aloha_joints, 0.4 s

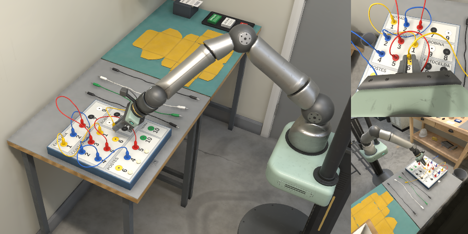R joints -2 52 41 87 93 -30 72, 699 323 111, 62 21 -75, 33 -94 0, 11. Torso joints 493. Camera 0 1363 1284, 30 -68 -67, -89 -45 6
[-0.032, 0.903, 0.715, 1.515, 1.618, -0.521, 1.262, 0.10, 0.493]

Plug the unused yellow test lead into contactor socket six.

[-0.079, 0.902, 0.614, 1.590, 1.281, -0.452, 1.646, 0.00, 0.493]
